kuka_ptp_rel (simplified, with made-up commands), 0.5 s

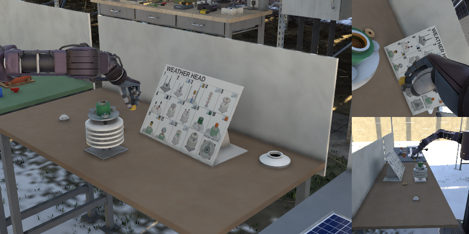R joints 106 68 -120 115 52 -49 40, 510 -283 201, 11 -23 -97, 95 32 3, 17, tips 13 25 105, 20 54 105, 5 54 105, -9 36 47, -18 35 42. Torso joints 759. Base. Camera -552 -1551 791, 66 65 -36, 70 -71 -1

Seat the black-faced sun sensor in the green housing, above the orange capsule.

PTP_REL {A1 4.03, A2 -0.07, A3 1.45, A4 10.75, A5 8.69, A6 2.72, A7 -12.51}
GRIP(1.8)
SET_torso({t1 -0.8})
